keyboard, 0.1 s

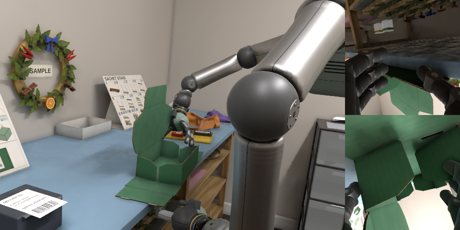R 31 330 1150, -11 64 -76, 91 -25 -34, 119, tips 0 -66 145, 23 63 147, 0 71 144, -23 62 147. L 33 411 782, -40 24 89, -91 -19 -36, 39, tips 0 29 145, 23 -28 147, 0 -28 147, -23 -28 146. Base. Camera 391, 2 18 98, 100 -8 0

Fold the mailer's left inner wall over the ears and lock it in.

R> f1 x15 L> r6 s1
